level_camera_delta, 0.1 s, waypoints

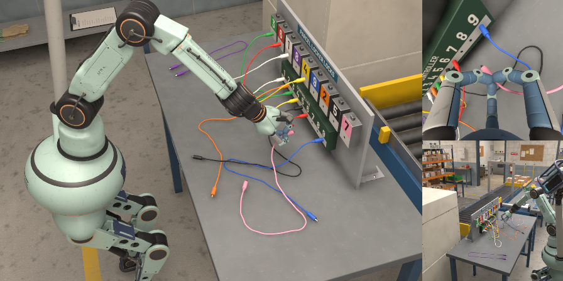R 171 1148 1191, 58 79 20, -65 60 -46, 2, tips 0 -8 130, 9 3 133, -9 4 132. Base. Camera 2088, -4 70 72, 100 6 0

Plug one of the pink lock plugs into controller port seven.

R525508537513519493498t500506497i486494490m513494491 B501500500
